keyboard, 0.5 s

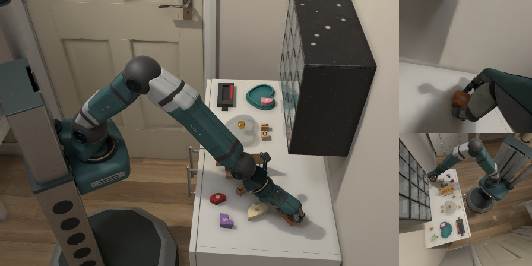R 246 1036 708, 27 95 13, 74 -12 -66, 23, tips 15 19 125, 15 71 125, 6 43 72. Base. Camera 1855, -2 70 71, 100 2 0

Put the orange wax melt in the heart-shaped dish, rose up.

> a2 r23 s3 i1 j3 z13 thumb 0 -9 0 index 0 10 0 middle 0 0 2
